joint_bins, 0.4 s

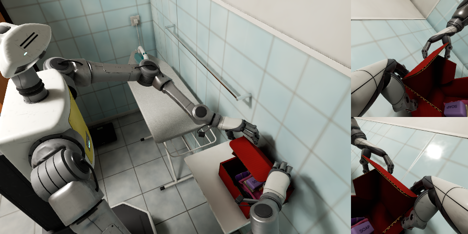R joints 20 49 -16 77 -61 28 110, 733 -346 237, 54 34 -77, 65 41 64, 61, tips 12 12 134, 25 90 135, 7 89 135, -11 91 132. L joints 69 24 -89 73 -36 -23 118, 740 -164 237, 46 -45 -77, -54 54 -64, 60, tips 13 -14 134, 25 -90 135, 7 -90 135, -11 -90 131. Torso joints 897. Base. Camera 262 -620 999, 24 67 -70, 92 -39 -6

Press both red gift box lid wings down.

116 122 133 131 131 128 116 148 128 128 128 128 128 128 128 128 128 128 128 128 117 126 129 129 117 124 128 148 128 130 128 128 128 128 128 128 128 128 128 128 129 128 128 128
